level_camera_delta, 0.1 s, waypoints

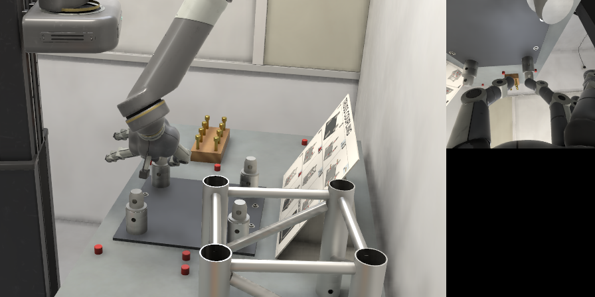R -123 624 1329, 7 72 69, -98 -10 19, 20, tips 0 -25 174, 30 121 160, 0 18 176, -30 119 162. Base. Camera 775, 2 41 91, 100 -4 0

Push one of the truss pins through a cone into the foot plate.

R514499526504492501494t500501500i500500500m500501500r500503496 B501500500
